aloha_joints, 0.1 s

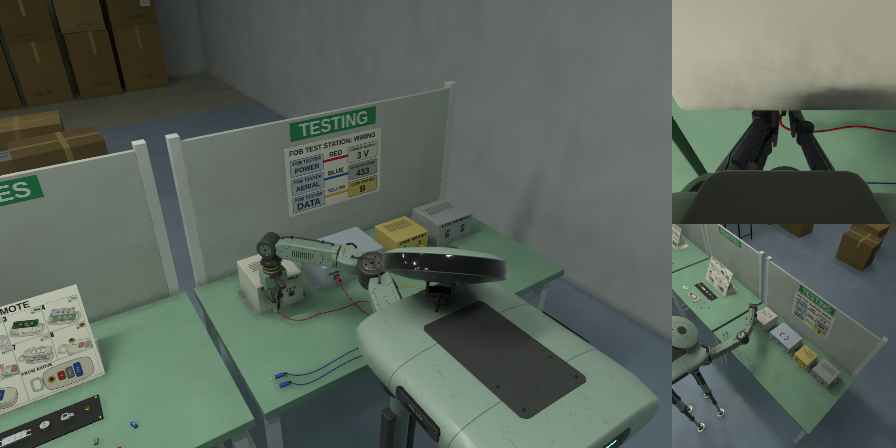R joints 24 107 -96 67 109 -93 42, 835 111 864, -4 0 -100, 0 -100 0, 12. Torso joints 574. Base. Camera -446 599 1966, 75 -43 -50, -51 -86 -2
[0.413, 1.866, -1.682, 1.170, 1.909, -1.616, 0.741, 0.10, 0.574, 0.000, 0.000, 0.000]

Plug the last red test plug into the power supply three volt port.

[0.398, 1.861, -1.684, 1.139, 1.903, -1.621, 0.726, 0.00, 0.574, 0.000, 0.000, 0.000]
